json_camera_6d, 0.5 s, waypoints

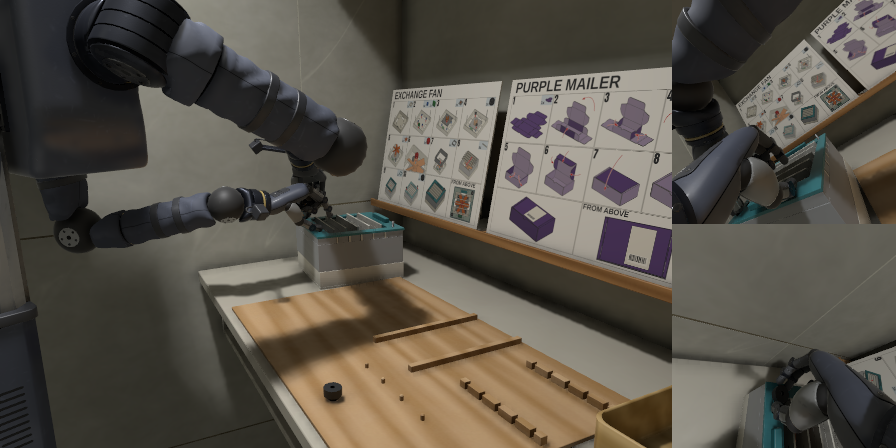R -79 -30 1282, 4 98 21, 12 -22 97, 23, tips 14 29 124, 24 68 125, 6 67 126, -10 40 61, -21 40 56. L -29 -8 1158, 65 57 50, -57 80 -18, 11, tips 15 -29 124, 15 -66 125, 6 -44 74, -10 -40 66, -21 -40 59. Base. Camera 1189, -3 -98 -22
{"right": {"position": [-0.079, -0.030, 1.282], "rotation": [-0.993, 0.010, 0.121, 0.116, -0.216, 0.969], "gripper": 0.023, "thumb": [0.014, 0.029, 0.124], "index": [0.024, 0.068, 0.125], "middle": [0.006, 0.067, 0.126], "ring": [-0.010, 0.040, 0.061], "little": [-0.021, 0.040, 0.056]}, "left": {"position": [-0.029, -0.008, 1.158], "rotation": [0.503, 0.171, -0.847, -0.571, 0.802, -0.177], "gripper": 0.011, "thumb": [0.015, -0.029, 0.124], "index": [0.015, -0.066, 0.125], "middle": [0.006, -0.044, 0.074], "ring": [-0.010, -0.040, 0.066], "little": [-0.021, -0.040, 0.059]}, "base": [0.000, 0.000, 0.000]}

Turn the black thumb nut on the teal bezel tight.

{"right": {"position": [-0.077, -0.030, 1.284], "rotation": [-0.768, 0.164, -0.619, -0.639, -0.144, 0.755], "gripper": 0.023, "thumb": [0.014, 0.029, 0.124], "index": [0.024, 0.067, 0.125], "middle": [0.006, 0.067, 0.125], "ring": [-0.010, 0.040, 0.061], "little": [-0.021, 0.040, 0.056]}, "left": {"position": [-0.029, -0.001, 1.162], "rotation": [0.505, 0.179, -0.845, -0.582, 0.793, -0.180], "gripper": 0.032, "thumb": [0.013, -0.008, 0.125], "index": [0.015, -0.066, 0.125], "middle": [0.006, -0.044, 0.074], "ring": [-0.010, -0.040, 0.065], "little": [-0.022, -0.040, 0.058]}, "base": [0.000, 0.000, 0.000]}
